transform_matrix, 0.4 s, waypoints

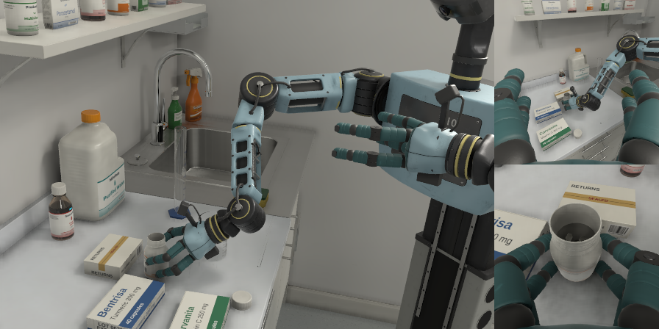R 618 -257 41, 72 -44 -55, -52 -85 0, 45, tips 19 -31 131, 19 30 131, -19 29 131, -19 -31 131. L 436 107 427, 28 -96 -7, -96 -28 -6, 112, tips 19 66 131, 19 -66 131, -19 -66 131, -19 66 131. Camera 985 607 666, -51 -76 -39, -84 53 7
right matrix: 0.467 -0.520 0.715 0.618 -0.283 -0.854 -0.436 -0.257 0.838 0.001 -0.546 0.041; gripper: 0.045; thumb: 0.019 -0.031 0.131; index: 0.019 0.030 0.131; middle: -0.019 0.029 0.131; ring: -0.019 -0.031 0.131
left matrix: -0.038 -0.958 0.284 0.436 -0.085 -0.280 -0.956 0.107 0.996 -0.060 -0.070 0.427; gripper: 0.112; thumb: 0.019 0.066 0.131; index: 0.019 -0.066 0.131; middle: -0.019 -0.066 0.131; ring: -0.019 0.066 0.131

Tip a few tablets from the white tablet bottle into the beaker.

right matrix: 0.467 -0.514 0.719 0.618 -0.284 -0.858 -0.429 -0.257 0.837 -0.004 -0.547 0.062; gripper: 0.026; thumb: 0.019 -0.019 0.129; index: 0.019 0.012 0.126; middle: -0.019 0.012 0.126; ring: -0.019 -0.013 0.126
left matrix: -0.039 -0.958 0.284 0.436 -0.085 -0.280 -0.956 0.107 0.996 -0.061 -0.071 0.427
